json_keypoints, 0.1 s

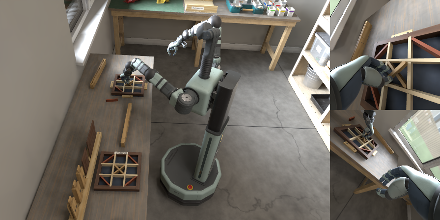R 450 -362 200, 0 0 -100, 94 34 0, 16, tips 13 25 104, 20 54 105, 6 54 105, -8 34 55. L 652 -24 42, -20 1 -98, -96 20 20, 3, tips 12 -31 104, 21 -45 105, 6 -47 105, -8 -36 47. Base. Camera -299 1237 1277, 31 -65 -69, -87 -49 7
{"right": {"points": [450.6, -362.5, 319.9, 433.6, -368.3, 199.9, 467.4, -356.3, 199.9], "thumb": [12.5, 25.1, 104.1], "index": [20.2, 53.5, 105.1], "middle": [5.6, 53.7, 104.8], "ring": [-8.2, 34.0, 55.4]}, "left": {"points": [676.0, -25.4, 159.2, 641.3, -21.8, 43.8, 663.1, -26.4, 39.4], "thumb": [12.2, -30.6, 104.1], "index": [20.9, -45.2, 105.2], "middle": [6.3, -46.6, 105.0], "ring": [-8.2, -36.0, 46.6]}, "base": [0.0, 0.0, 0.000]}

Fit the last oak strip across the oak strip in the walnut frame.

{"right": {"points": [450.5, -362.1, 320.1, 433.6, -368.1, 200.2, 467.3, -356.0, 200.1], "thumb": [12.6, 25.2, 104.1], "index": [20.2, 52.7, 105.1], "middle": [5.5, 53.8, 104.8], "ring": [-8.2, 34.0, 55.5]}, "left": {"points": [676.0, -25.8, 154.1, 642.6, -22.5, 38.4, 661.8, -26.6, 34.5], "thumb": [14.2, -48.0, 97.3], "index": [18.1, -35.6, 101.3], "middle": [5.0, -38.0, 100.9], "ring": [-8.2, -35.5, 47.0]}}
